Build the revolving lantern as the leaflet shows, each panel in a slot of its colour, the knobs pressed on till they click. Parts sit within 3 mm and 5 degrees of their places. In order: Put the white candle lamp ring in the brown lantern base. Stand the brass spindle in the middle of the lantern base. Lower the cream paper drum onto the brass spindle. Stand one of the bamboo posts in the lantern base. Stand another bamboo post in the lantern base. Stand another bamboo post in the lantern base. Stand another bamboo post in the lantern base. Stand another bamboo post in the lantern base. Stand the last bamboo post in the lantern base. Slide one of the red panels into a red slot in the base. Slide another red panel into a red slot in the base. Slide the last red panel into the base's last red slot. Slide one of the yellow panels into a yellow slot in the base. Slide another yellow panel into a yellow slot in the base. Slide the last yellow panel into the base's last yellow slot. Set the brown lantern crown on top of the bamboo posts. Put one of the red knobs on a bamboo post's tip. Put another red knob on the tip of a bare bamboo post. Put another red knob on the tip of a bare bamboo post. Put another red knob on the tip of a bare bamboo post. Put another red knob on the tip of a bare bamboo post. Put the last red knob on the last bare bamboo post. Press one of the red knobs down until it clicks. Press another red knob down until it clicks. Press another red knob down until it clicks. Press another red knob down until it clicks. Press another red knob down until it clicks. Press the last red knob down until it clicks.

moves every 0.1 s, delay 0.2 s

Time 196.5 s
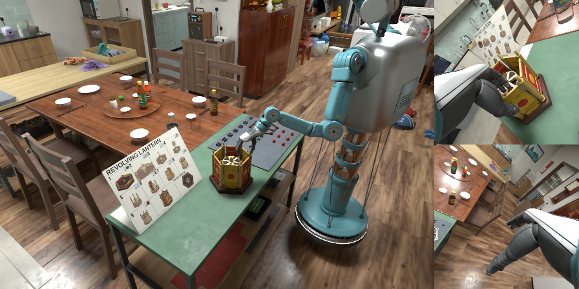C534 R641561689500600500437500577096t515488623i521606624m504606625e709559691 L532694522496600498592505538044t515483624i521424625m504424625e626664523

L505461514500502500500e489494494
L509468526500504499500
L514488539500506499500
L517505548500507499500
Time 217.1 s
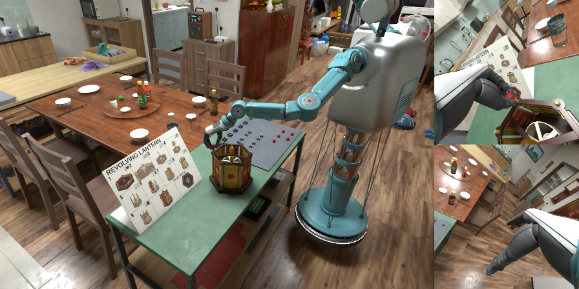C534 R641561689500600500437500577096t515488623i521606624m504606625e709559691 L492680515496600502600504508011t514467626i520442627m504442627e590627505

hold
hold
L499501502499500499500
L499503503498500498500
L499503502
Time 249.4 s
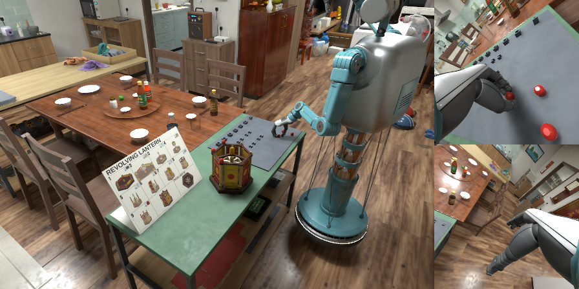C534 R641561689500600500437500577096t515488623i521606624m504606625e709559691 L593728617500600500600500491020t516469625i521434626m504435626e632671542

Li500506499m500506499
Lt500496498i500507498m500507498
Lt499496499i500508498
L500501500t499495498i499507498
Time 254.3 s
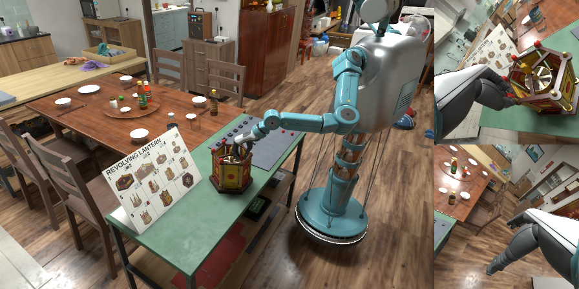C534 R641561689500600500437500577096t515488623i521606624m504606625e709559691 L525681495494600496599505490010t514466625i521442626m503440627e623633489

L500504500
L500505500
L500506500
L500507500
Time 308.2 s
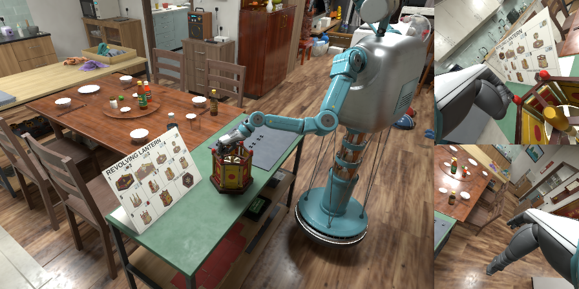C534 R641561689500600500437500577096t515488623i521606624m504606625e709559691 L503682494476597490589526538000t521456580i518453624m506457574e609645504

L503517498
hold
Li499498501
hold
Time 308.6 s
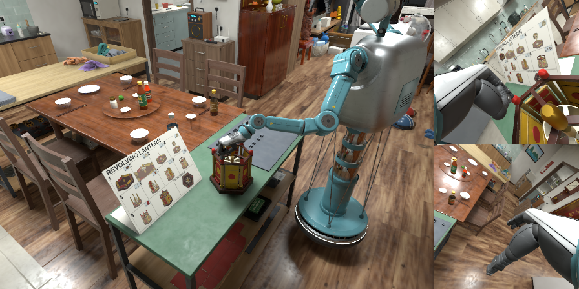C534 R642561689500600500437500577096t515488623i521606624m504606625e709559691 L503683494474596490588528538000t521456580i517454624m506457574e610645504

hold
hold
hold
L502506499
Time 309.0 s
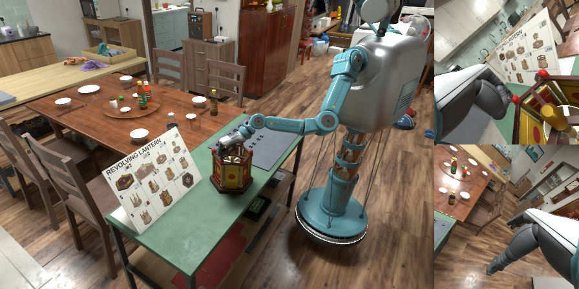C534 R642561689500600500437500577096t515488623i521606624m504606625e709559691 L503683494474596490588528538000t521456580i517451625m506457574e610645504

L500496500500500497500i500501500
L497488504500501498500
L495483510500502500500i500501500
L490487523500505500500
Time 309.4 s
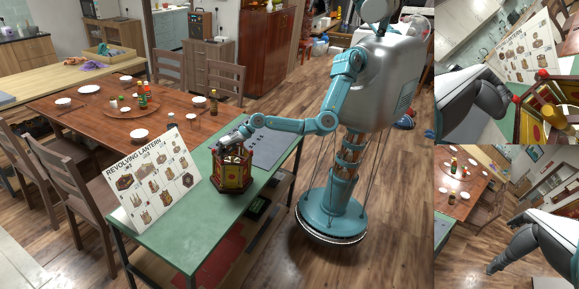C534 R641561689500600500437500577096t515488623i521606624m504606625e709559691 L503681495477597490589525538000t521456580i517452625m506457574e609644503

L484495534500507500500
L481501538500508500500
L482504535500508500500e482495509
L488508524
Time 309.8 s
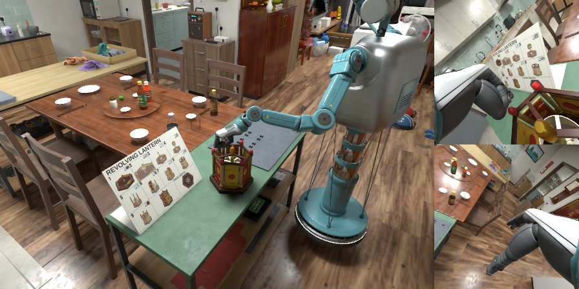C534 R641561689500600500437500577096t515488623i521606624m504606625e709559691 L497678507476597492592526530000t521456580i517452624m506457574e603643506

L495512511501502500500
L499514503
L501515500
L502514499
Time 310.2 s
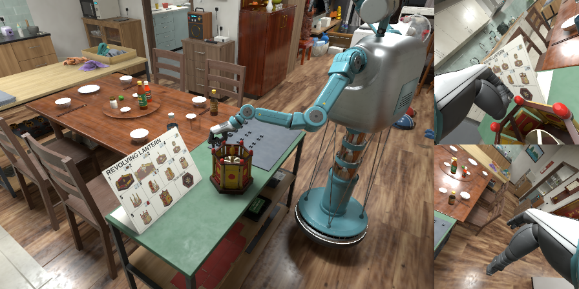C534 R641561689500600500437500577096t515488623i521606624m504606625e709559691 L493682513475597493593525525000t521456580i517452625m506457574e600643509

L504517498
L503517497
L503517497
Li500501500
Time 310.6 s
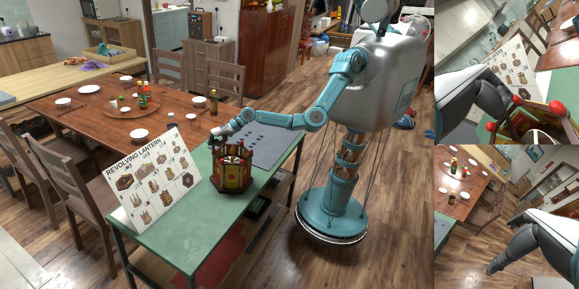C534 R642561689500600500437500577096t515488623i521606624m504606625e709559691 L493683514473596494593528525000t521456580i517452625m506457574e600644509

hold
hold
L501506499
L500496500
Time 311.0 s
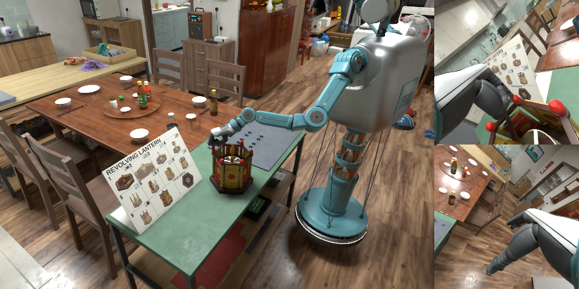C534 R642561689500600500437500577096t515488623i521606624m504606625e709559691 L493683514473596494593528525000t521456580i517454624m506457574e600644509

L501488504500501499500i500498501
L506483509500502500500
L515487520500504500500
L521495531500505500500
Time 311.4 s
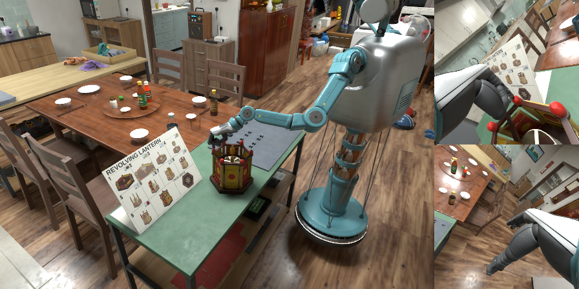C534 R641561689500600500437500577096t515488623i521606624m504606625e709559691 L494680515475597494593526524000t521456580i517453624m506457574e601643508

L523501535500506500500
L522504532500506499500e512507499
L515509522500504499500
L508513510
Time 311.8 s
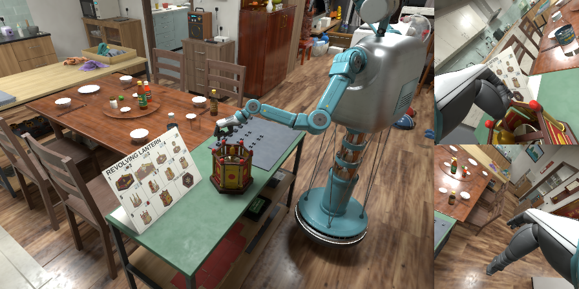C534 R641561689500600500437500577096t515488623i521606624m504606625e709559691 L502678528474597496595526517000t521456580i517452625m506457574e606647508

L503515503
L501515500
L502514499
L503517498i500501500
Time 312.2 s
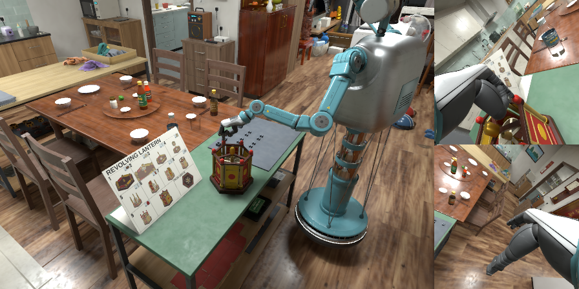C534 R641561689500600500437500577096t515488623i521606624m504606625e709559691 L505683532474596496595526515000t521456580i517452625m506457574e608649509

L502517498
L502517497
hold
hold
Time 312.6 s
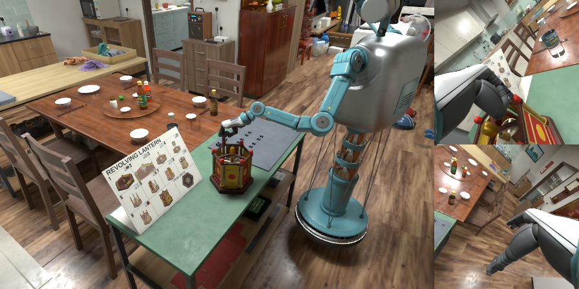C534 R642561689500600500437500577096t515488623i521606624m504606625e709559691 L505683532472596497595528515000t521456580i517453624m506457574e609649509

Li499499500
hold
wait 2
L500506499
L500496500i499497501
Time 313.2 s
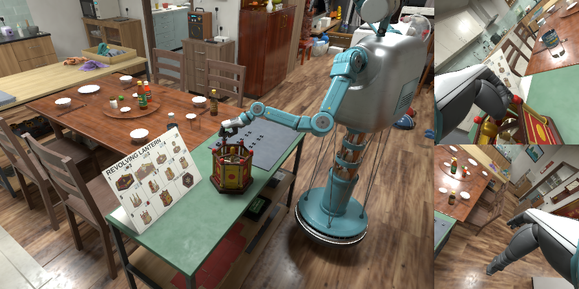C534 R642561689500600500437500577096t515488623i521606624m504606625e709559691 L505683532472596497595528515000t521456580i518454624m506457574e609649509

L503488500
L510483499i499497501
L525487498500499500500
L538495497500498500500i500499500e530505489
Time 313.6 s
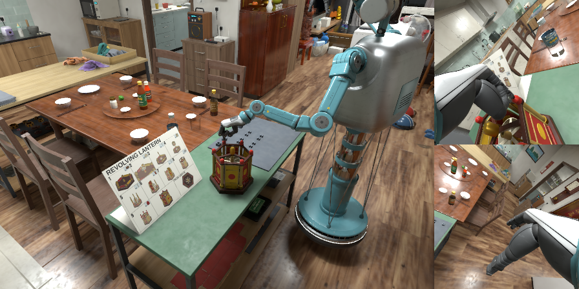C534 R641561689500600500437500577096t515488623i521606624m504606625e709559691 L506680532475597496596525515000t521456580i517453624m506457574e609648508

L542501497500498500500e536507489
L539503497500498500500e534507492
L527509498
L513513499i500498501
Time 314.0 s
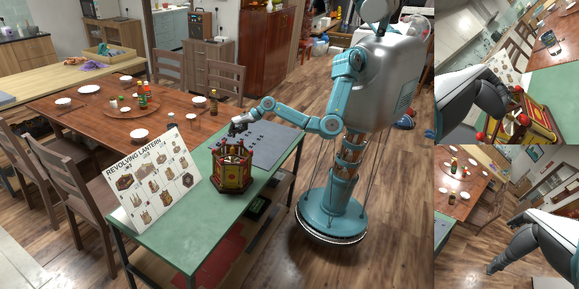C534 R641561689500600500437500577096t515488623i521606624m504606625e709559691 L524678531475597496595526518000t521456580i518454624m506457574e623651504

L504515499
L502516499
L502514499
L503517498i499499500
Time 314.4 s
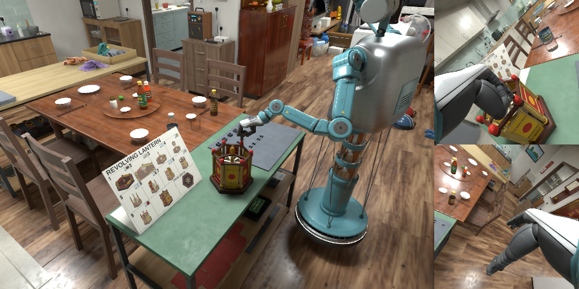C534 R641561689500600500437500577096t515488623i521606624m504606625e709559691 L527682531474597496595526518000t521456580i518453624m506457574e628653505

L502517498
hold
Li499498501
hold
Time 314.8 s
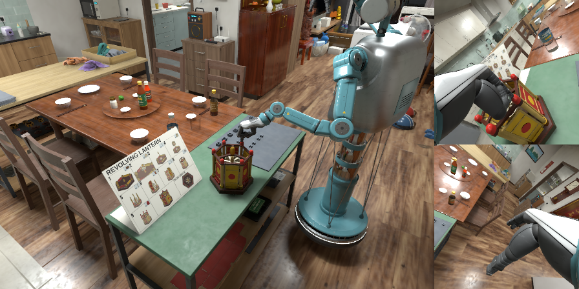C534 R642561689500600500437500577096t515488623i521606624m504606625e709559691 L527683531472596496594528517000t521456580i517453624m506457574e629654505

hold
hold
hold
L500506499
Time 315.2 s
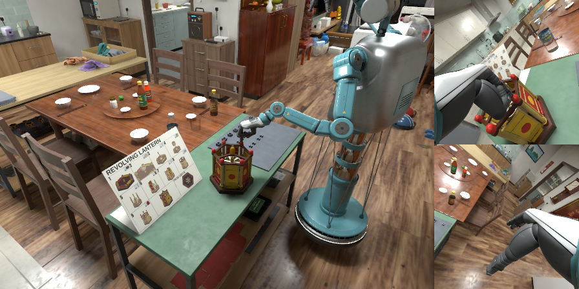C534 R642561689500600500437500577096t515488623i521606624m504606625e709559691 L527683531472596496594528517000t521456580i517450625m506457574e629654505

L499495500
L497482500i500502499
L499471498i500502499
L504471483500505500500i500501500
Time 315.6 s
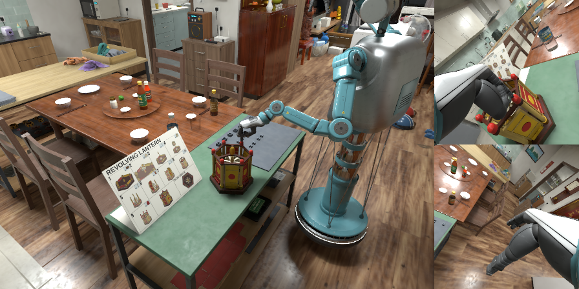C534 R641561689500600500437500577096t515488623i521606624m504606625e709559691 L527680531475597496595526518000t521456580i517452625m506457574e627653504

L507477465500510500500i500501500
L509485453500514500500e525465465
L510492448500515500500i500499500e528462467
L510495446500516500500i500499500e525472479
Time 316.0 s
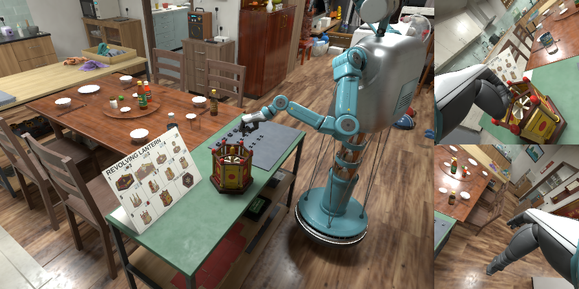C534 R641561689500600500437500577096t515488623i521606624m504606625e709559691 L530670518475597499597525506000t521456580i517453624m506457574e632643494

L510495445500516500500e519486490
L510495445500515500500e511498498
L511496445500515500500i500498501e501505503
L511496447500516500500e492500501
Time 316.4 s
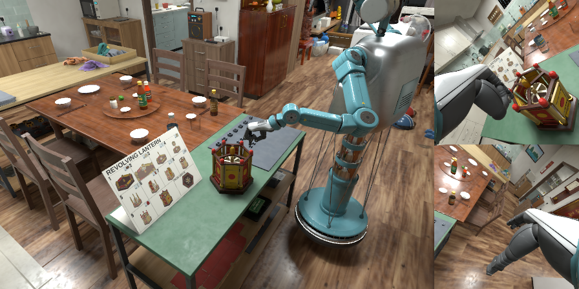C534 R641561689500600500437500577096t515488623i521606624m504606625e709559691 L535667492475597505595525481000t521456580i518454624m506457574e641635488

L510496450500516500500
L507497461499512500500
L505498474499508500500
L503499487499504500500
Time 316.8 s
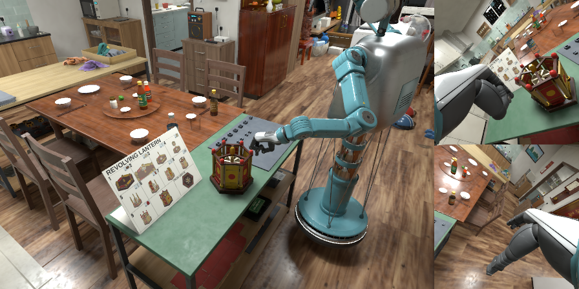C534 R641561689500600500437500577096t515488623i521606624m504606625e709559691 L539666475476597510590526464000t521456580i518452624m506457574e636633487

L501500495
L500500499500500500500
hold
hold
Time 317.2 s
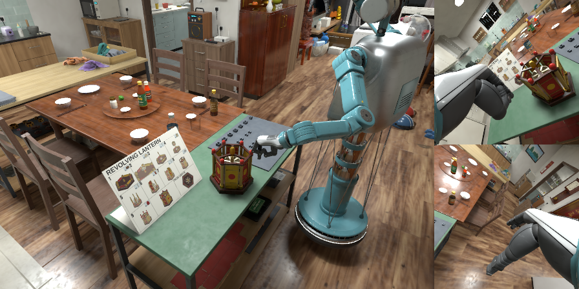C534 R641561689500600500437500577096t515488623i521606624m504606625e709559691 L540666471476597511588526461000t521456580i518452625m506457574e634632487

hold
Lt500500507i498491502
Lt498508529i497474504
Lt495532542i497454502
Lt495551533i499453498
Lt497545514i500469496
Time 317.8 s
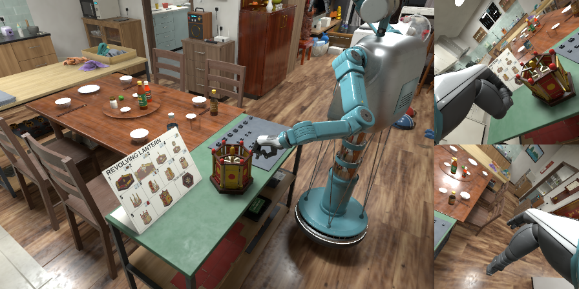C534 R641561689500600500437500577096t515488623i521606624m504606625e709559691 L540666472476597511588526461006t519464609i515430629m506457574e634632487

Lt499527501
Lt499512498i500490497
Lt500505499i500491497
hold
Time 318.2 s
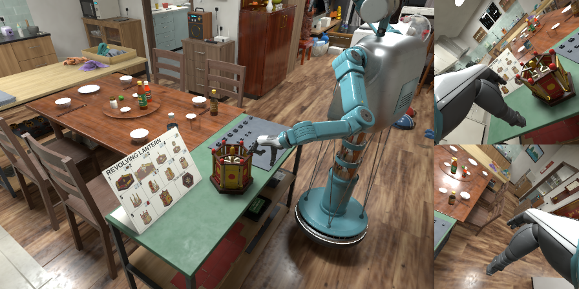C534 R641561689500600500437500577096t515488623i521606624m504606625e709559691 L540666472476597511588526461068t515511623i515400626m506457574e634632487

hold
L498496510499502498500t500498500i500501500
L495493521498503496500t500493501i500507500e496500500
L492499534496504494500t500488501i500510500e492505503
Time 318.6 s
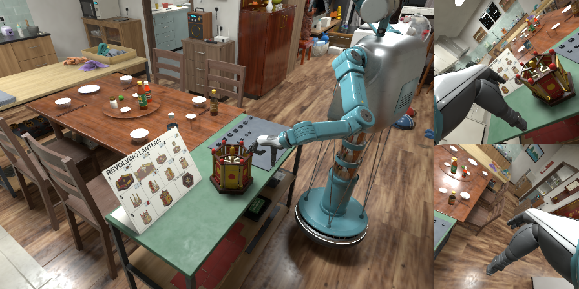C534 R641561689500600500437500577096t515488623i521606624m504606625e709559691 L540665473478597511588525460068t515512623i515400626m506457574e634632487

L490507543495505492500t500485501
L489513548495506492500t500487500i500509499
L489516547495506492500t500487500i500511500
L490519544496506492500t500488500i500512500
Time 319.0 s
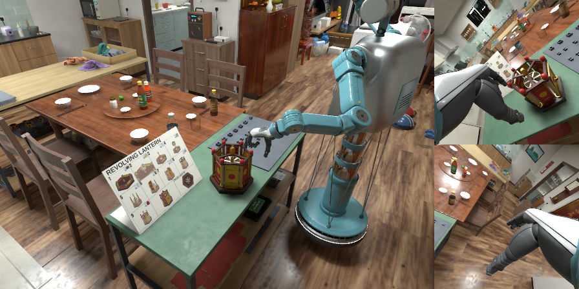C534 R641561689500600500437500577096t515488623i521606624m504606625e709559691 L536667490489599505587513453047t516496624i515412625m506457574e630633487

L491521540497505493500t500488500i500512500
L494520528498503495500t500490500i500512500
L497516515499502497500t500491500i500505500
L499509506t500493500i500505500
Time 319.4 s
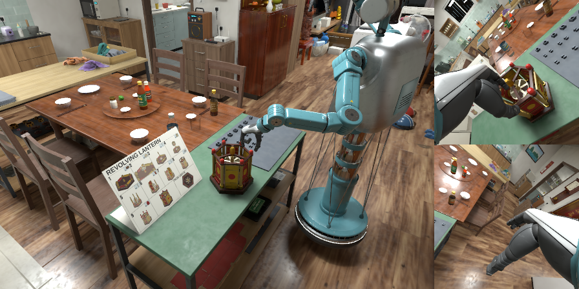C534 R641561689500600500437500577096t515488623i521606624m504606625e709559691 L532676505499600500584501447025t516482624i515427626m506457574e623633489

L500503502t500496499i501509498m500500499
Lt499500500i500503500m501500500
Lt500498499i500503499
Lt501488497i501510497m500500498
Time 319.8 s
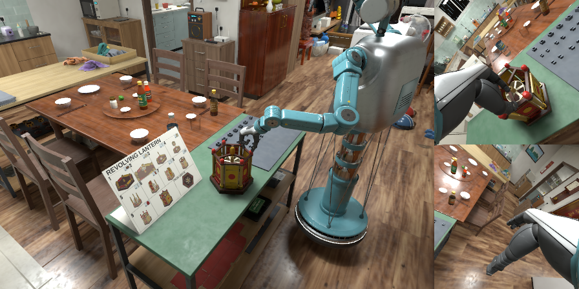C534 R641561689500600500437500577096t515488623i521606624m504606625e709559691 L532678507500600500584500446015t515475624i516434625m506457574e622633490

Lt500499500i499500500m499500500
Lt500495499i500505499m500500499
Lt499505502i499493502m500500502
L500502500
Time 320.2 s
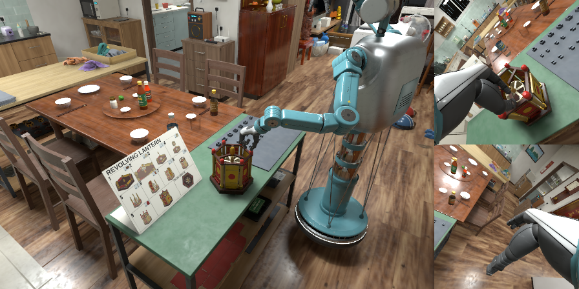C534 R641561689500600500437500577096t515488623i521606624m504606625e709559691 L532678507500600500584500446008t516471623i516438624m506457573e622633490

L500510500
L500518500
L500523500
L500524500
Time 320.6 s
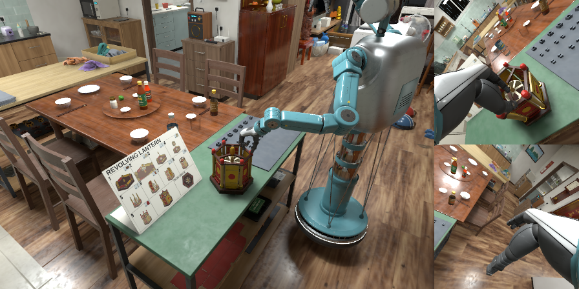C534 R641561689500600500437500577096t515488623i521606624m504606625e709559691 L532682507500600500584500446014t515474625i515433625m506457575e622635490

L500520500
L500515500499500500500
L500513500
L500511499
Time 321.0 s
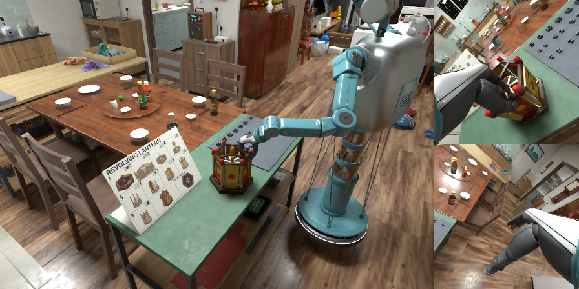C534 R641561689500600500437500577096t515488623i521606624m504606625e709559691 L532691507500600500584500446014t515474625i515433625m506457575e622638492

L500506500
L500502500
hold
hold
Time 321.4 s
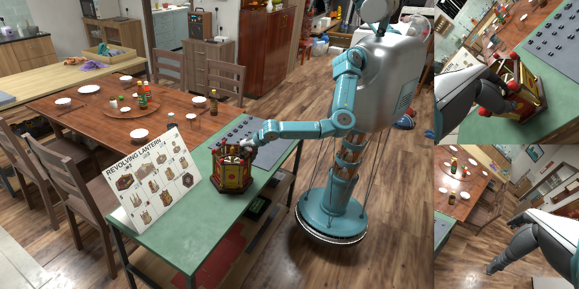C534 R641561689500600500437500577096t515488623i521606624m504606625e709559691 L532694507500600500584500446014t515474625i515433625m506457575e622639493

Lt501496500i500503500
L501500499t500494500i500505500
Lt500494500i500505500
L501500499t500499500i500501500
L501500499t501492498i501508498m500500498
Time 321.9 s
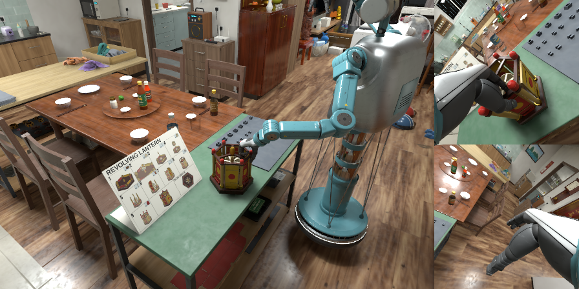C534 R641561689500600500437500577096t515488623i521606624m504606625e709559691 L533694507500600500584500446007t515469625i515437626m506457575e622639493

L501500499t500498500i500502500m500500499
L502500499t500494498i500506498
Lt501489496i502511496m500500497
Lt500502501i500498501m500500501
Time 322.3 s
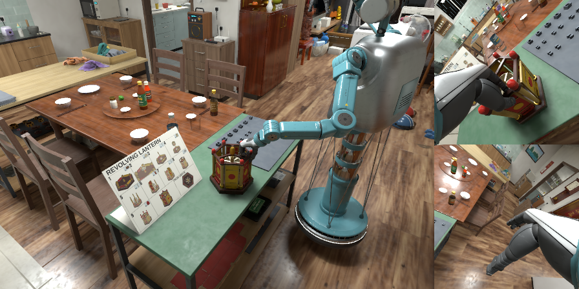C534 R641561689500600500437500577096t515488623i521606624m504606625e709559691 L533694506500600500584500446001t515465624i516441625m506457574e622639493

Lt500505502
Lt500499500i499500500m500500501
Lt499502500i499499500m500500501
Lt500502500
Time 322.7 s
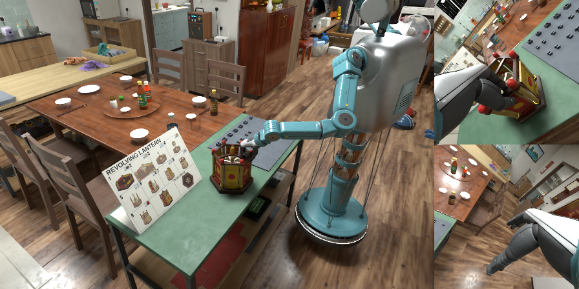C534 R641561689500600500437500577096t515488623i521606624m504606625e709559691 L533694506500600500584500446000t515464624i516442625m506457574e623639493

hold
hold
Lt500507500i500493500
L499500501
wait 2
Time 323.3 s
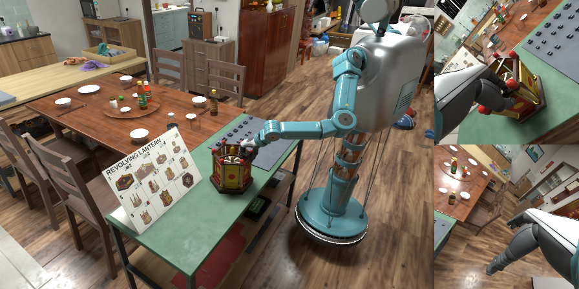C534 R641561689500600500437500577096t515488623i521606624m504606625e709559691 L533694506500600500584500446007t515470624i516437625m506457575e622639493

Li499499500
hold
hold
L500490500t500501500i500498500
L500479500
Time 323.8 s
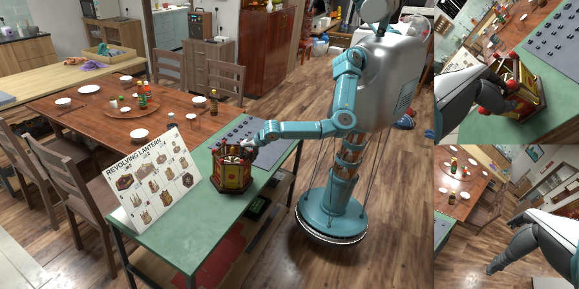C534 R641561689500600500437500577096t515488623i521606624m504606625e709559691 L533693506500600500584499446013t515473624i515434625m506457575e622639493

L500473500
L499472500
L494468504
L487466509
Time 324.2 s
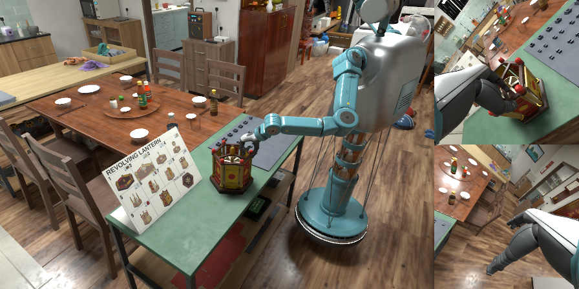C534 R641561689500600500437500577096t515488623i521606624m504606625e709559691 L533682507500600500584500446014t515474624i515432625m506457575e623635491

L475472518
L464483525e462484507
L457494529
L456502530
